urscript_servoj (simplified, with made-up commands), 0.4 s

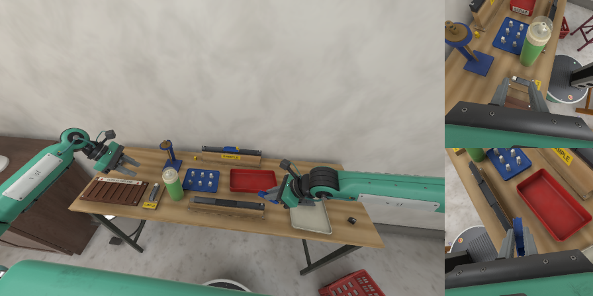R joints 86 56 -113 127 -115 36 12, 473 -129 124, 23 54 -81, 92 -39 0, 17. L joints 8 63 -3 104 -79 84 -64, 501 404 167, 11 -63 -77, -98 -18 0, 38. Torso joints 683. Base. Camera 136 10 678, 71 8 -70, 11 -99 0
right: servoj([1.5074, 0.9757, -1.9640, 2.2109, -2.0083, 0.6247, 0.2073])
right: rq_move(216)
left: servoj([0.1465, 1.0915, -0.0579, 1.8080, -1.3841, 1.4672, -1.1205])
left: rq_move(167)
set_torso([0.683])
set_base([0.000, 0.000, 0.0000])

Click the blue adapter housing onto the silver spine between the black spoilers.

right: servoj([1.5241, 0.6830, -1.9677, 2.0942, -1.7613, 0.5979, -0.1056])
right: rq_move(255)
left: servoj([0.1444, 1.0919, -0.0561, 1.8089, -1.3832, 1.4665, -1.1209])
set_base([0.000, 0.000, -0.0002])
